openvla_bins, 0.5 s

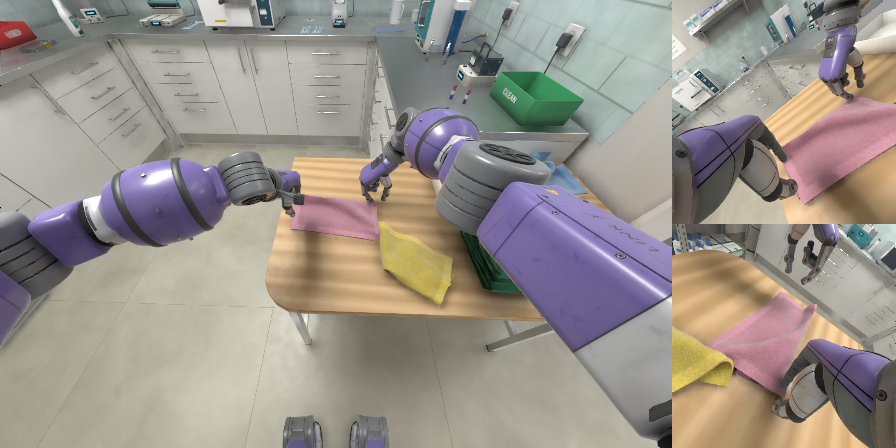R 123 -78 671, 24 61 75, -97 9 23, 10, tips 15 29 125, 15 64 126, 6 44 75, -10 40 66. L -106 -48 576, 2 55 83, -17 82 -54, 17, tips 15 -25 124, 15 -69 125, 6 -43 74, -10 -40 66. Base. Head 0 52. Camera 1309, 0 -62 -78

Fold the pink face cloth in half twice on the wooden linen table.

129 130 129 128 128 128 27 128 128 128 128 128 128 128 128 128 128 128 128 128 128 128 128 128 128 45 128 128 128 128 128 128 128 128 128 128 128 128 128 128 128 128 128
